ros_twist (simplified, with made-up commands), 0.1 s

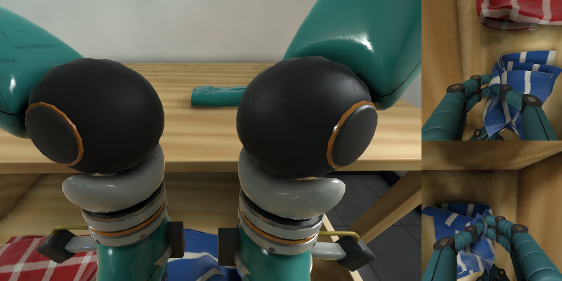R 219 -52 690, -27 0 -96, -96 0 27, 0, tips 0 -20 143, 12 -4 145, -12 -4 144. L 227 67 687, -25 -1 -97, 97 1 -25, 0, tips 0 7 142, 12 -8 147, -12 -6 145. Base. Head 0 38. Camera 188 0 971, 79 0 -61, 0 -100 0

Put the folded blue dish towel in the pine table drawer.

right_twist: {linear: {x: -0.058, y: -0.003, z: -0.068}, angular: {x: 0.08, y: 0.23, z: -0.01}}
right_gripper: {position: 0.000}
right_thumb: {thumb_x: 0.000, thumb_y: 0.000, thumb_z: 0.000}
right_index: {index_x: 0.000, index_y: 0.000, index_z: 0.000}
right_middle: {middle_x: 0.000, middle_y: 0.000, middle_z: 0.000}
left_twist: {linear: {x: -0.058, y: 0.001, z: -0.072}, angular: {x: 0.01, y: 0.17, z: -0.01}}
left_gripper: {position: 0.000}
left_thumb: {thumb_x: 0.000, thumb_y: 0.000, thumb_z: 0.000}
left_index: {index_x: 0.000, index_y: 0.000, index_z: 0.000}
left_middle: {middle_x: 0.000, middle_y: 0.014, middle_z: -0.005}
cmd_vel: {linear: {x: 0.000, y: 0.000}, angular: {z: 0.00}}
head: {pan: 0.00, tilt: 0.00}
